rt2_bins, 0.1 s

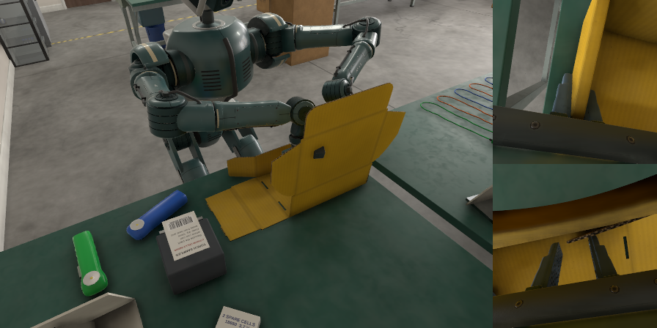R 544 -24 846, 33 -4 -94, -11 -99 0, 37. L 504 155 822, 40 -5 -91, -12 -99 0, 9. Base. Camera 969 -480 1441, -65 41 -64, 56 83 -5

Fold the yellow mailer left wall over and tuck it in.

0 127 128 129 129 128 128 182 128 128 128 128 128 128 255 128 128 128
